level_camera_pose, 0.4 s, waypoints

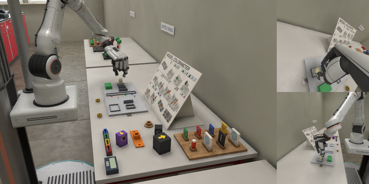R -122 498 1458, 0 100 1, 85 0 -52, 20, tips 21 37 177, 21 96 178, 9 61 105, -14 58 91, -31 56 82. Base. Camera 592, 0 40 92, 100 1 0
R469625615500600501585500448020t500500500i500500500m500500500r500500500l500500500 B500500500

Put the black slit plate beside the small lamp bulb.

R469623615500600501585500448020i500499500m500500501r500500503l500500502
